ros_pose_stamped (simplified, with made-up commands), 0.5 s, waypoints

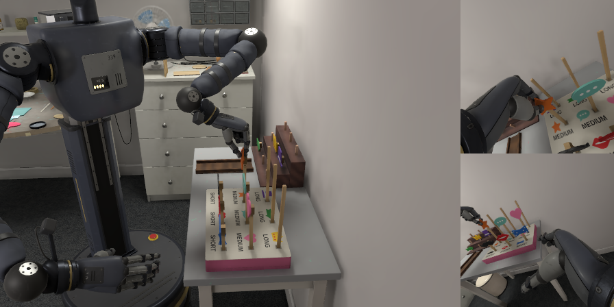R 545 -211 125, -39 80 -46, 88 47 8, 96, tips 15 -12 123, 21 106 124, 4 106 125, -13 107 122, -28 104 102. L 489 208 216, 18 16 -97, -62 -75 -24, 0, tips 15 -39 125, 16 -55 126, 7 -45 63, -10 -43 56, -22 -42 51. Base. Camera 1164 -497 719, -64 62 -46, 70 71 -1
right_pose: {position: {x: 0.5448, y: -0.2114, z: 0.1255}, orientation: {x: -0.419, y: -0.745, z: -0.295, w: 0.428}}
right_gripper: {position: 0.0960}
right_thumb: {thumb_x: 0.0150, thumb_y: -0.0121, thumb_z: 0.1231}
right_index: {index_x: 0.0211, index_y: 0.1057, index_z: 0.1242}
right_middle: {middle_x: 0.0040, middle_y: 0.1063, middle_z: 0.1253}
right_ring: {ring_x: -0.0125, ring_y: 0.1067, ring_z: 0.1216}
right_little: {little_x: -0.0281, little_y: 0.1044, little_z: 0.1022}
left_pose: {position: {x: 0.4889, y: 0.2084, z: 0.2163}, orientation: {x: -0.933, y: 0.338, z: -0.059, w: 0.105}}
left_gripper: {position: 0.0000}
left_thumb: {thumb_x: 0.0153, thumb_y: -0.0394, thumb_z: 0.1246}
left_index: {index_x: 0.0161, index_y: -0.0546, index_z: 0.1259}
left_middle: {middle_x: 0.0066, middle_y: -0.0453, middle_z: 0.0630}
left_ring: {ring_x: -0.0105, ring_y: -0.0433, ring_z: 0.0556}
left_little: {little_x: -0.0219, little_y: -0.0417, little_z: 0.0507}
base: {forward: 0.0000, left: 0.0000, turn_left: 0.000}

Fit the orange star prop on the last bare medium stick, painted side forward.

right_pose: {position: {x: 0.5449, y: -0.2117, z: 0.1255}, orientation: {x: -0.419, y: -0.745, z: -0.295, w: 0.428}}
left_pose: {position: {x: 0.4879, y: 0.2100, z: 0.2046}, orientation: {x: -0.932, y: 0.331, z: -0.081, w: 0.124}}
left_thumb: {thumb_x: 0.0168, thumb_y: -0.0486, thumb_z: 0.1216}
left_index: {index_x: 0.0178, index_y: -0.0453, index_z: 0.1221}
left_middle: {middle_x: 0.0066, middle_y: -0.0445, middle_z: 0.0634}
left_ring: {ring_x: -0.0107, ring_y: -0.0437, ring_z: 0.0554}
left_little: {little_x: -0.0215, little_y: -0.0416, little_z: 0.0506}
base: {forward: -0.0001, left: 0.0000, turn_left: 0.000}
